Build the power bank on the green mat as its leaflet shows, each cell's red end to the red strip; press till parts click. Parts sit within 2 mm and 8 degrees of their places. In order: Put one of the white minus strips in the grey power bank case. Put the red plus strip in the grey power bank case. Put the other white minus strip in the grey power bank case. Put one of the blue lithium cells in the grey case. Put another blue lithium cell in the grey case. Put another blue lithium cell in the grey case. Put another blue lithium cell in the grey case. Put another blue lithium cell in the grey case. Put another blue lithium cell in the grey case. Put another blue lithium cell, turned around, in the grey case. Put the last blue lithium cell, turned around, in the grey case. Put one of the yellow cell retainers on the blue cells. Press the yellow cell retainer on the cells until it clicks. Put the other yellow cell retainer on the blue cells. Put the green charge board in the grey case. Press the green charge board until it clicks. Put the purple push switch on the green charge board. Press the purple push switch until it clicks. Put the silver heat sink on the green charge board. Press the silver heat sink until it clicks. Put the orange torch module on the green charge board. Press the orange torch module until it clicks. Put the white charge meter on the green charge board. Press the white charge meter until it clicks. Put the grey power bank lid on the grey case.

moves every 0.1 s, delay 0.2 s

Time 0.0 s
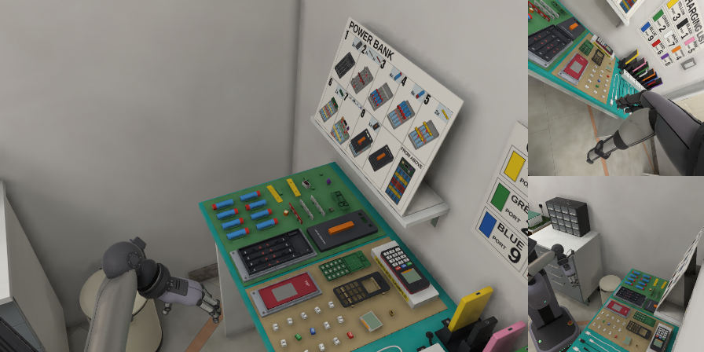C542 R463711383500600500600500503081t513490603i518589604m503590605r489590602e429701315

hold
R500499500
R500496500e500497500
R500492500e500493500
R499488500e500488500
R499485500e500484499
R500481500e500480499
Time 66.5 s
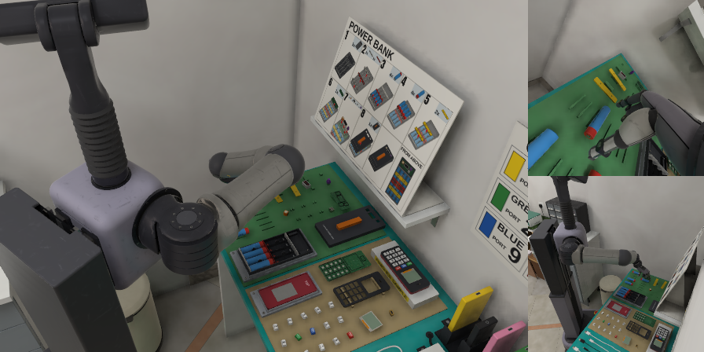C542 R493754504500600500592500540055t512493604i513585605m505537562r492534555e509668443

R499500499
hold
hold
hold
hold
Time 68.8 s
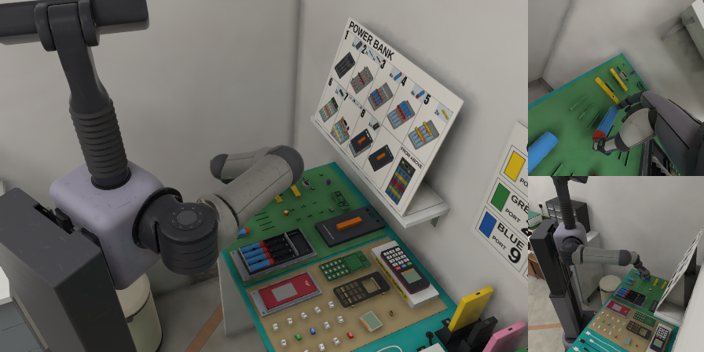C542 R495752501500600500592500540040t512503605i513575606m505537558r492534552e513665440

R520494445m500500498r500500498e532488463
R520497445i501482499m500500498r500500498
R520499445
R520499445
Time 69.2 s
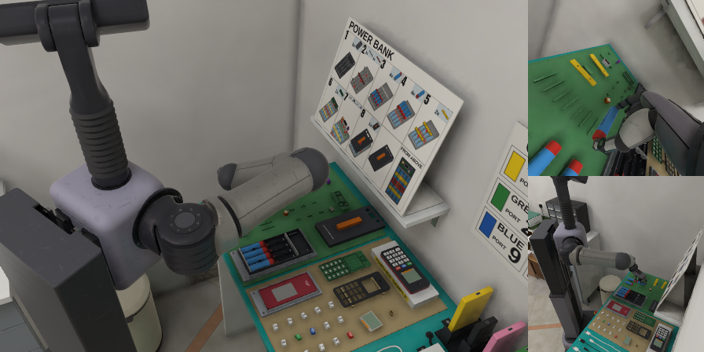C542 R502748482500600501591500540040t512503605i513575606m505537555r492534550e525659427

R520500447i501483499m500501499r500501499
R518502451e518496457
R514505461
R509506472
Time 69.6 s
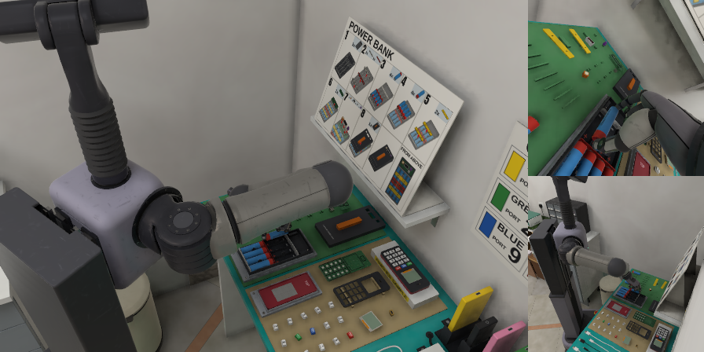C542 R511748460500600501591500540041t512503605i513575606m505537553r492535548e533656412

R504505485r500501499
hold
hold
hold
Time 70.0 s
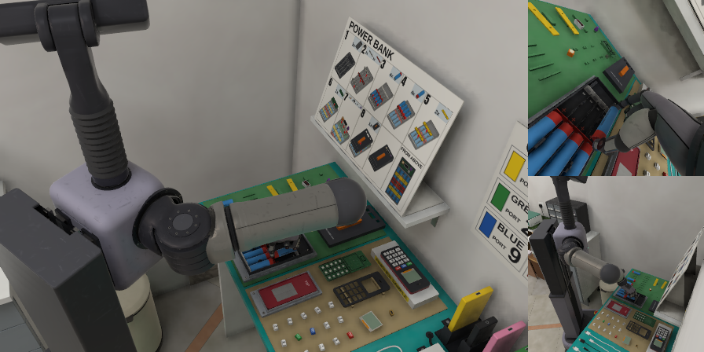C542 R514750453500600500591500540041t512503605i513575605m505538553r492535547e535657405

R500500500
R501501500
R501502501500500499500
R500504501
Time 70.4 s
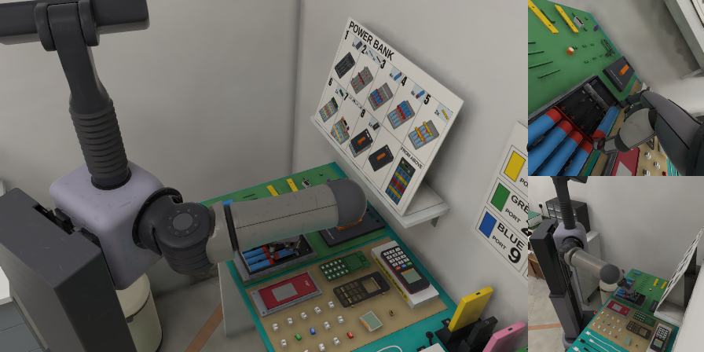C542 R514750453500600500592500540041t512503605i513575605m505538553r492536547e535657405

R499505501
R499505500
R499505500
R499505500
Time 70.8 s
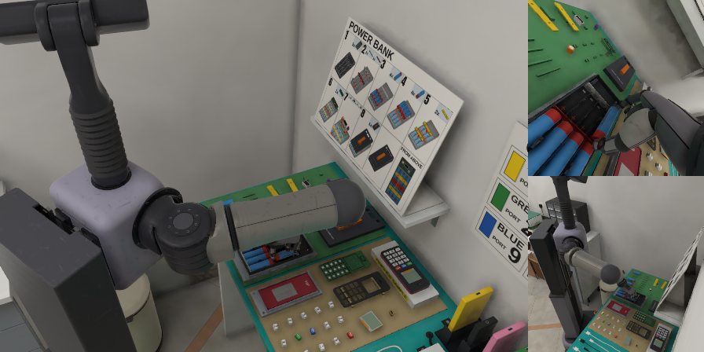C542 R514752453501600500592499540041t512503605i513575605m505538553r492536547e534658406

R499505500
R499499500
hold
hold
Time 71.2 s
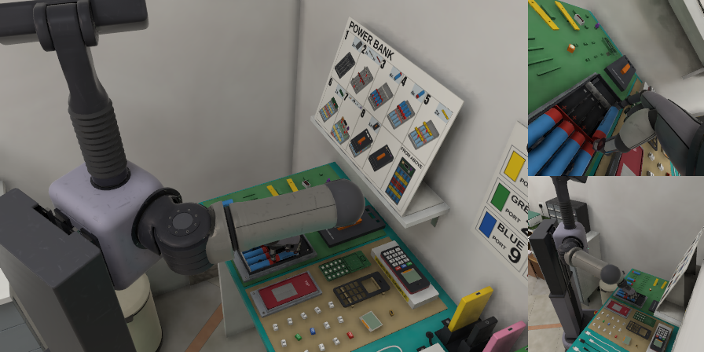C542 R514753453500600500592500540041t512503604i513575605m505538553r492536547e534659407

hold
hold
hold
Rt500514500i501486500
R499499500t500505500i500495500
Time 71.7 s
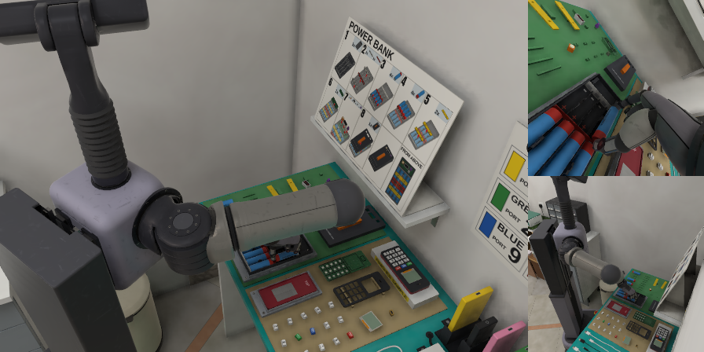C542 R514753453501600500592499540041t512503604i513575605m505538553r492536547e534658407

R499498500t500499500i500501500
R499496500t500498500i500502500
R499488501t500497500i500503500
R496480505t500496500i500504500
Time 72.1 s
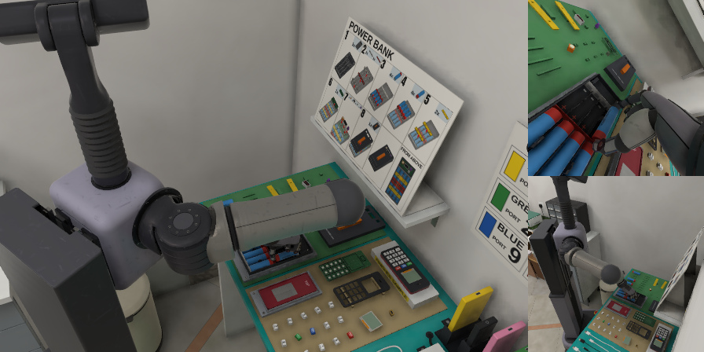C542 R514752453501600500592499540044t512500604i513577605m505538553r492536547e534658406

R484482519t500493500i500507500m500499504r500499503
R470490533m500500505r500499504
R460498545m500500505r500500505e479512551
R456501548m500500505r500499505
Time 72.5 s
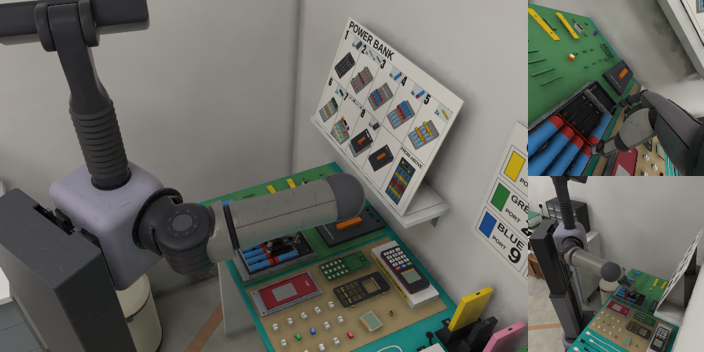C542 R510747459501600500592499540054t512494604i512584605m505537556r492535549e533656412

R456501549m500499504r500499504
R457501548m500499503r500499503
R456501548m500500502
R456501548e462516539
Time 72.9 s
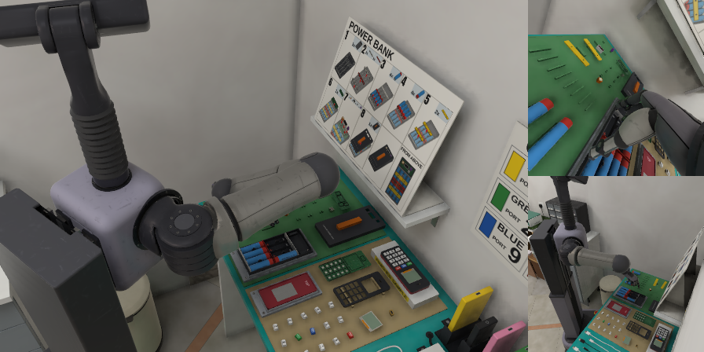C542 R494747476501600500592499540055t512493604i512585605m505536561r492534554e522660430

R456501548r500500501e460517535
R458502547e459517531
R463507541
R469511535
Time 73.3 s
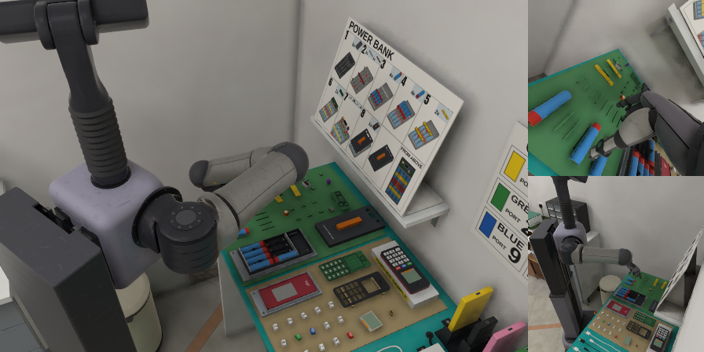C542 R477748496501600500592499540055t512493604i512585605m505537562r492534556e508666444

R477515526
R484515518501500500500
R491510509
hold
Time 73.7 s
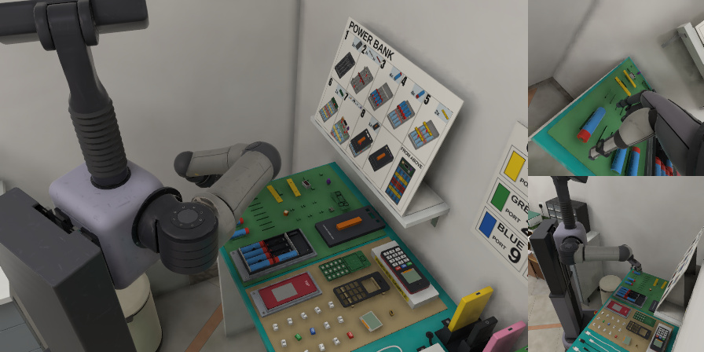C542 R469754505501600500592499540055t512493604i512585605m505537562r492534556e496672450

R499501501
hold
hold
R500506499t500504500i500497500
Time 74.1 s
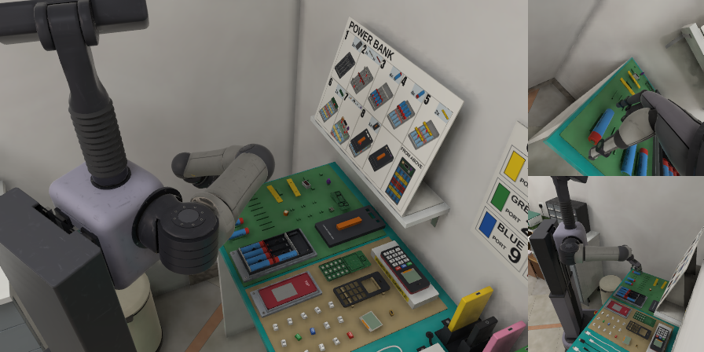C542 R469754505501600500592499540055t512493604i512585605m505537562r492534556e494673450

R500511499500500501500t500505500i500496500
R499511499t500505500i500496500
Rt500504500i500496500
Rt500505500i500496500
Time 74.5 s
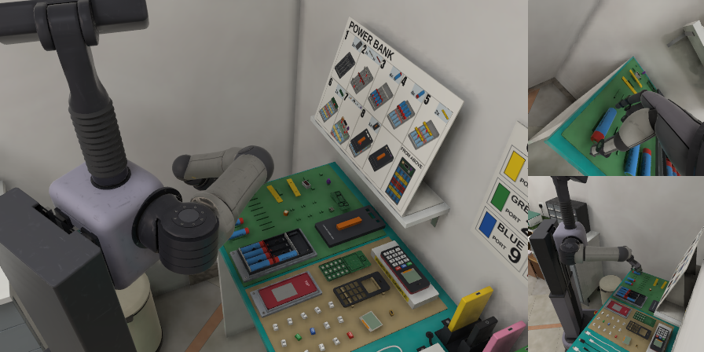C542 R469758505500600500592500540047t512498605i513580605m505537562r492534556e494675450

Ri500496500
R500499499t500504500i500496500
Rt500502500i500498500
Rt501509501i501492501m500500498r500500498
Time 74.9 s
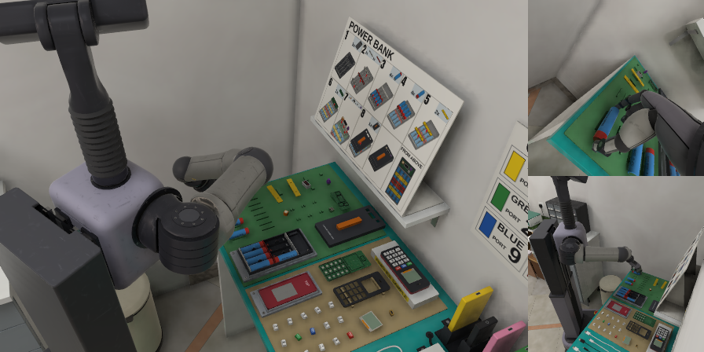C542 R468758505500600500592500540043t512502604i513577605m505537562r492534556e494675450

R500497500t501516500i501485500m500500497
R501489498t501518500i501482500r500500497
R505479494m500500497
R516475481t501517499m500500497r500500498
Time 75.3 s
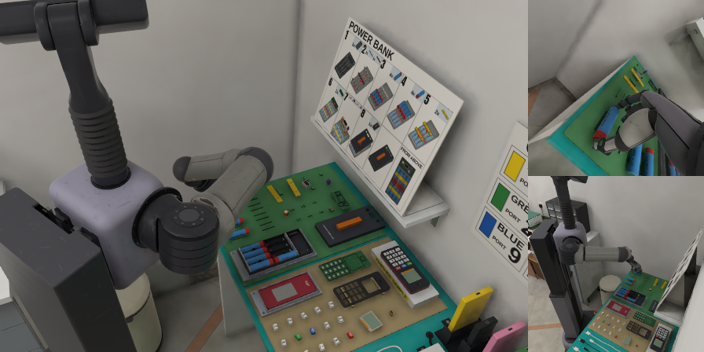C542 R469757505500600500592500540040t512503605i513576606m505537560r492534554e494674450

R529477468r500500498
R539484457m500500497r500500498e547480473
R543491452e546485468
R543496451m500500498r500500498
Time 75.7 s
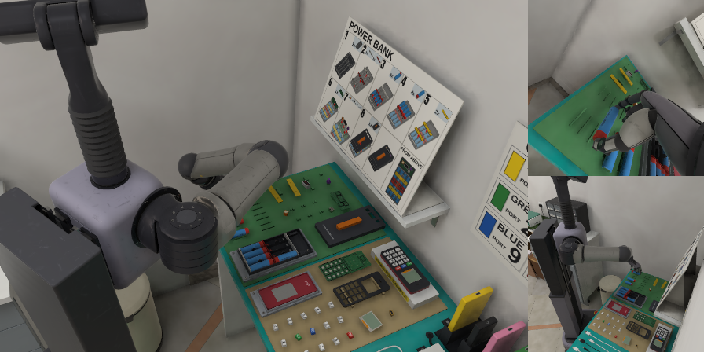C542 R478749496500600501592500540040t513504605i513576606m505537557r492534551e506667445

R543498451m500500498r500500498
R543499451
R543499451m500501498r500501498
R542500452e530488453
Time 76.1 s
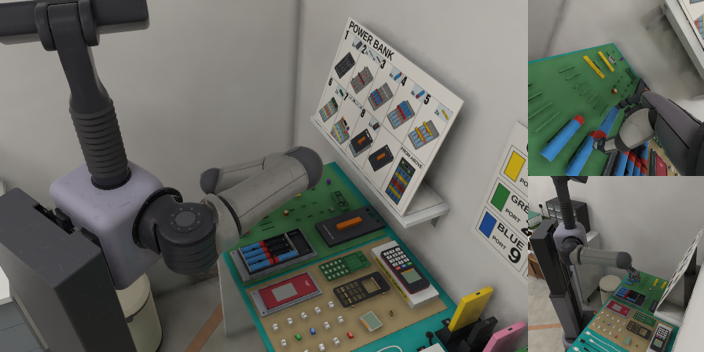C542 R496748476500600501592500540040t513504605i513576606m505537554r492534549e522661431

R539501455e526492452
R532504463
R522506474500500499500r499501499
R512506485
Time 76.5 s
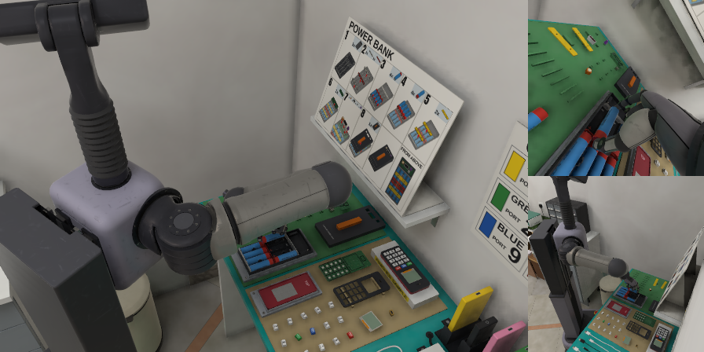C542 R509749461499600501592500540041t513504605i513576606m505538553r492535548e532657414

hold
hold
hold
hold
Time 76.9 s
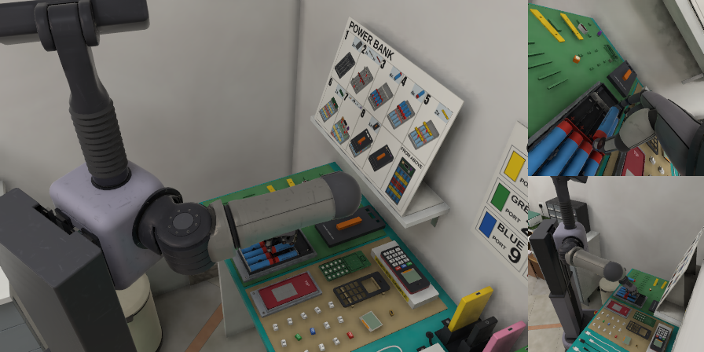C542 R512750458500600501592500540041t513504605i513576606m505538553r491536547e533658411

R499501501
R499502501499501500500
R499504501
R499504501
R499505501
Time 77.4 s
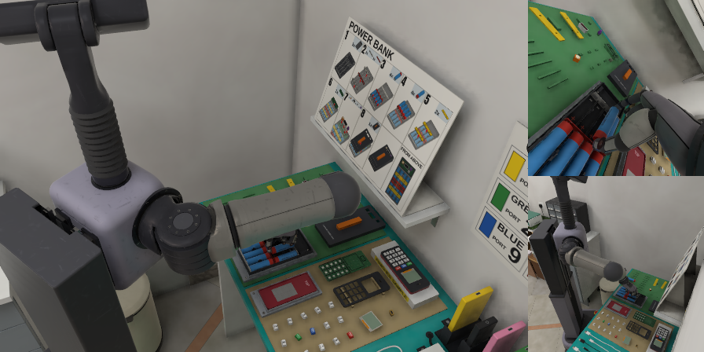C542 R512751458500600500592500539041t513504605i513576606m505538553r491536547e533658411

R499504500
R499505500
R499505500501500500500
R499499500500500500500
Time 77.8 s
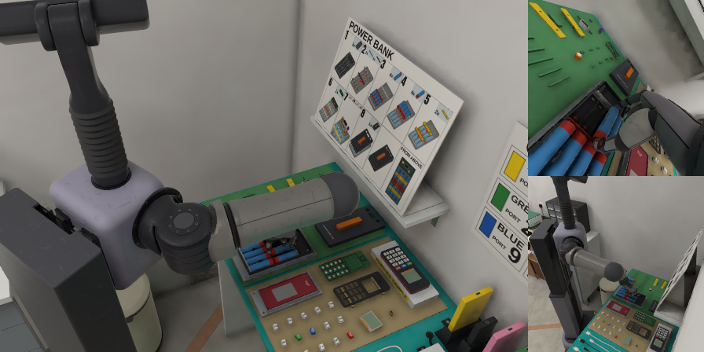C542 R512753458500600500592500539041t512503605i513575606m505538553r491536547e533659412

hold
hold
hold
hold
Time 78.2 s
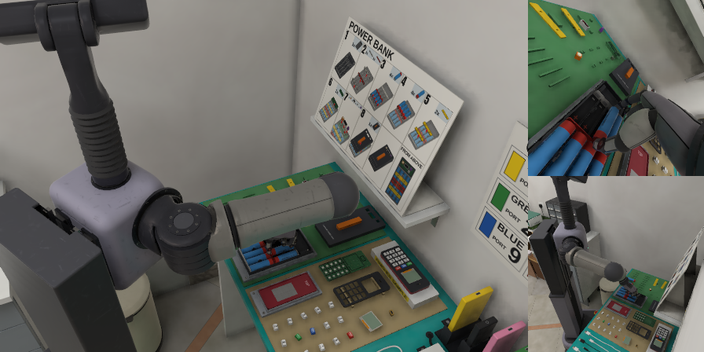C542 R512753458500600500592500539041t512503605i513576606m505538553r491536547e533659412

hold
Rt500516500
Rt500508500i500492500
Rt500499500i500501500
R499498500t500499500i500502500
R499496500t500497500i500503500
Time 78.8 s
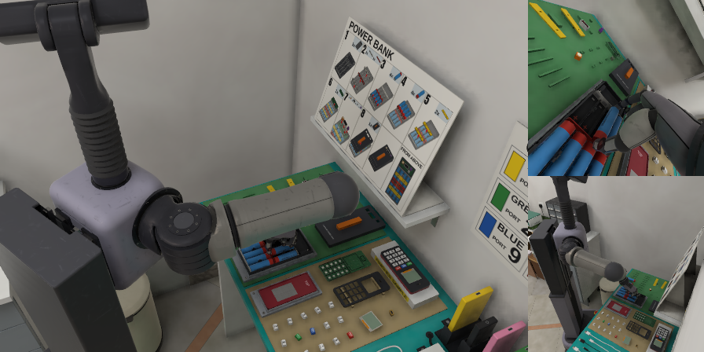C542 R512753458500600500592500539041t512503605i513576606m505538553r491536547e533659412

R498488501t500496500i500503500
R495481503t500493500i500506500m500499503r500499502
R481483514m500500505r500499504
R466491526m500500505r500499504
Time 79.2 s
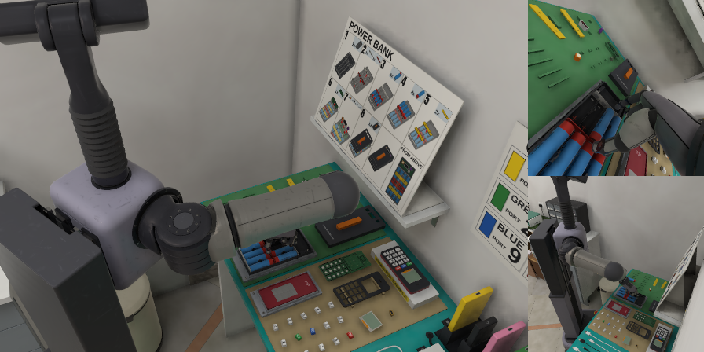C542 R511749459500600500592500539049t512498605i513581606m505538553r491536547e533657411

R454498536i500501500m500500505r501499505
R451502540m500499504r501499505e473516548
R450503539t500499500m500499504e470518544
R451504537501499500500e468518540
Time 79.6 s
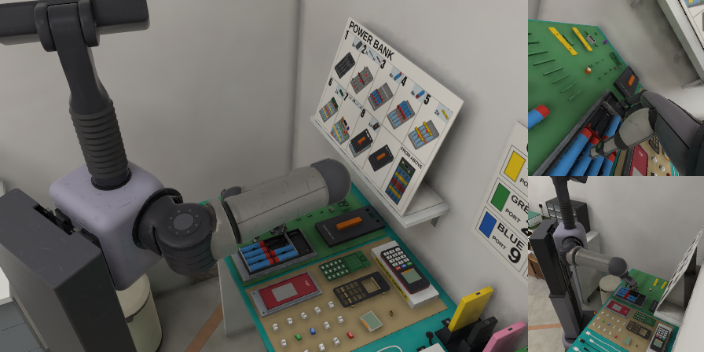C542 R498747470500600500592500539054t512494604i513585605m505537560r492534553e525659426

R456507533r500500501
R463512528
R472515521
R481515514
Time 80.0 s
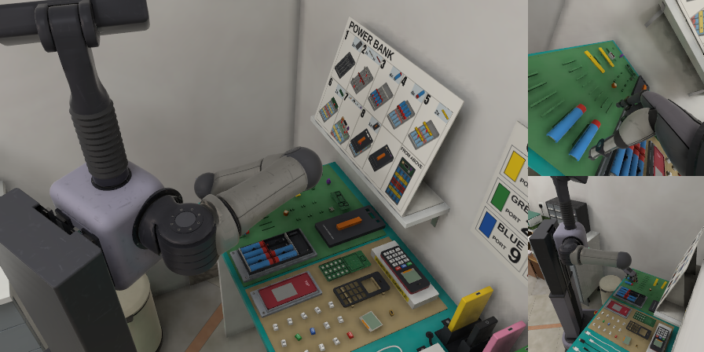C542 R483749481500600500592500540055t512493604i513585605m505536562r492534555e514665439

R489510508
hold
hold
hold
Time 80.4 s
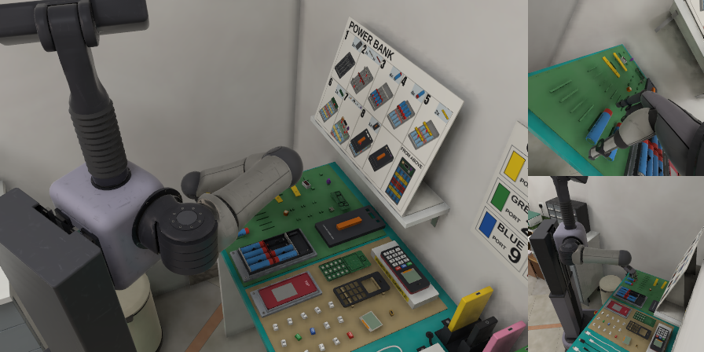C542 R477754486500600500592500540055t512493604i513585605m505536562r492534555e508669443

R500506499500500501500t501504500i500497500
R501512499t501505500i500496500
R501511499t500505500i500497500
Rt500504500i500500499
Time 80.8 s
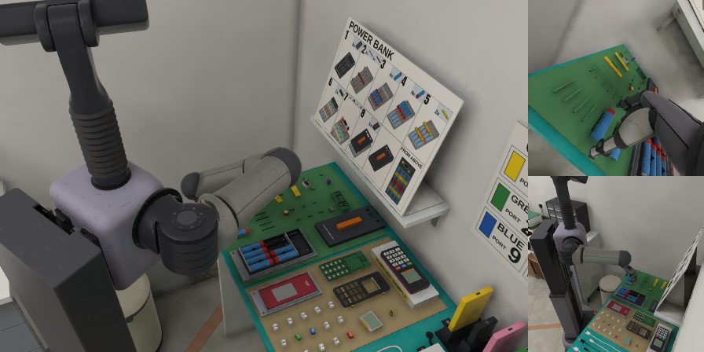C542 R477756486499600500592500540049t513497605i513580606m505536562r492534555e508670443

Rt500505500i500506498
hold
Rt500504500
Ri500501500
Rt500509500i500493501m500500498r500500498
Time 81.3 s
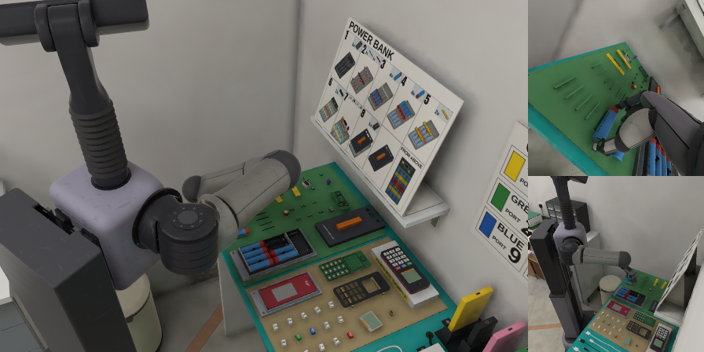C542 R477758486499600500592500540044t513502605i513581606m505536562r492534555e508671443

R499498499t500516500i500486502m500500497
R501490498t501516500i501486502r500500497
R504481497500502500500t501517499i501485501m500500497
R513477491500514500500t501515499m500500497r500500498
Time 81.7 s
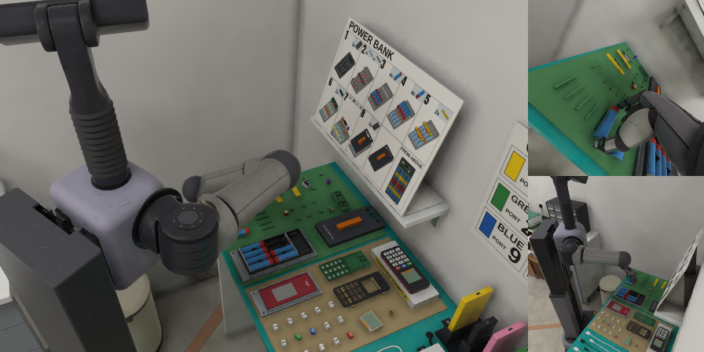C542 R477757486499600500592501540040t513506605i513579607m505536560r492534553e508671443

R523478484500527500500t501516499r500500498e515495488
R528484480499539500500m500500497r500500498e514504487
R527490481499545500500
R522495484499549500500m500500498r500500498
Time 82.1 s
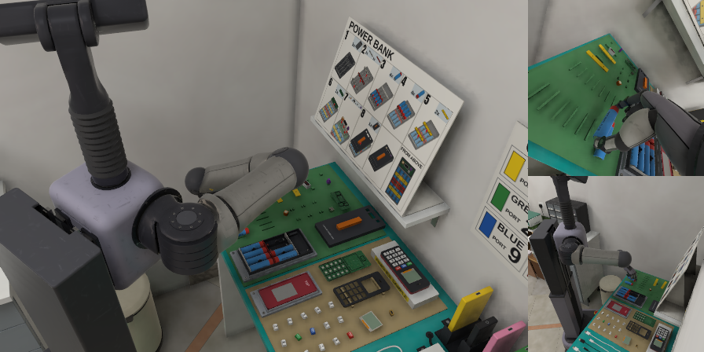C542 R484749481499600501599501513039t513506605i513578607m505537556r492534551e513668439

R518497487500550499500m500500498r500500498e500506499
R514498489499550499500e497495504
R513498490500550499500e498495503
R513498491500550500500m500501499r500501499
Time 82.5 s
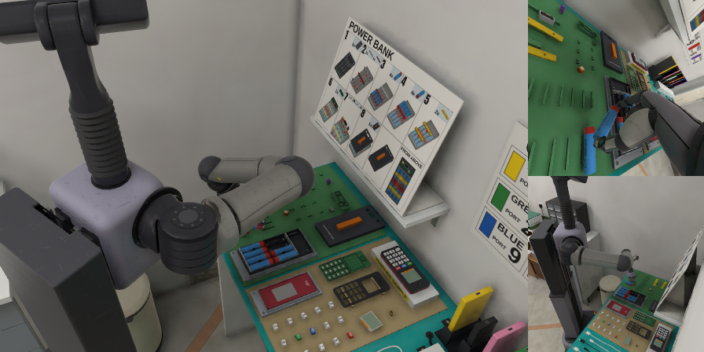C542 R492748475500600500584501446039t513506605i513578607m505537554r492534548e514670438

R513499491500550500500
R513500491500549500500
R512499491500549500500
R511499491499549500500r499501499
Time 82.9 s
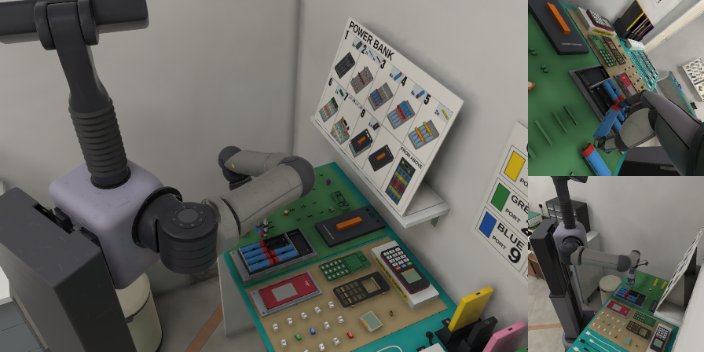C542 R497748472500600501537501407040t513506605i513578607m505538553r492535548e516671436

R511499491499550500500
R512500491500550500500
R512500492500550500500
R511499492500550500500
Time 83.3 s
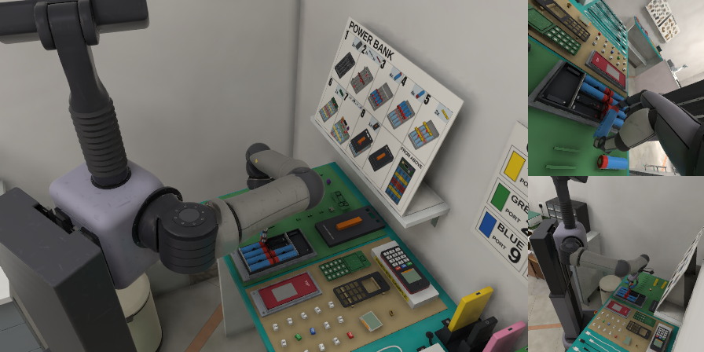C542 R501748470500600500482500402040t513506605i513578607m505538553r491536547e521674429

R510499492500549500500
R512501491500547500500e518507465
R514503489500543500500
R514505489500535500500
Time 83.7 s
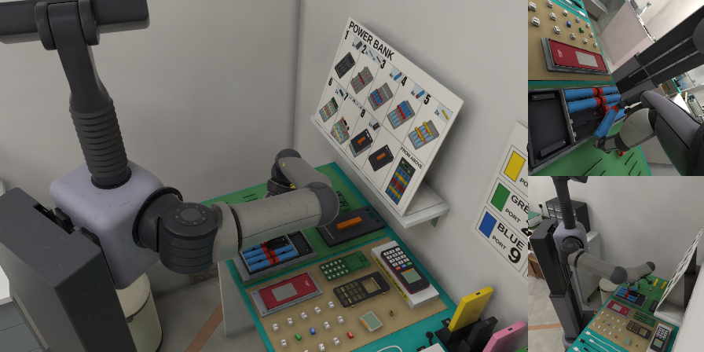C542 R506748466500600500424500435040t513506605i513578607m505538553r491536547e528676418

R512505491500525500500
R506503495500514500500
hold
R499500500500501500500
